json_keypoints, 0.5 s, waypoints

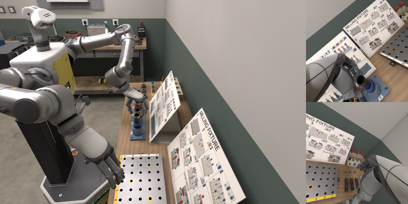R 412 -618 294, 0 0 -100, 81 -59 0, 104, tips 9 -10 133, 25 112 135, 7 113 135, -11 113 131. L 512 -175 159, 0 0 -100, -97 24 0, 49, tips 13 -18 134, 25 -83 136, 6 -83 136, -11 -83 132. Base. Camera 524 -953 735, 8 83 -55, 100 -10 0
{"right": {"points": [412.4, -618.3, 414.0, 362.3, -581.7, 294.1, 462.2, -654.7, 293.9], "thumb": [8.8, -10.0, 133.1], "index": [24.9, 112.3, 134.9], "middle": [6.5, 112.7, 135.3], "ring": [-11.4, 113.1, 131.3]}, "left": {"points": [511.9, -174.8, 278.7, 479.0, -167.0, 158.6, 545.5, -183.6, 158.9], "thumb": [13.3, -18.5, 134.3], "index": [24.9, -83.2, 135.7], "middle": [6.4, -83.3, 135.8], "ring": [-11.0, -83.2, 131.6]}, "base": [0.0, 0.0, 0.000]}

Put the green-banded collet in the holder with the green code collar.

{"right": {"points": [412.9, -617.7, 414.1, 362.8, -581.1, 294.2, 462.7, -654.1, 294.0]}, "left": {"points": [579.3, 13.0, 287.1, 546.3, 18.7, 167.0, 613.7, 7.2, 167.3], "thumb": [12.9, -18.0, 134.3], "index": [25.3, -83.1, 135.7], "middle": [6.3, -83.1, 135.7], "ring": [-11.0, -82.5, 131.5]}, "base": [0.1, 0.1, 0.000]}
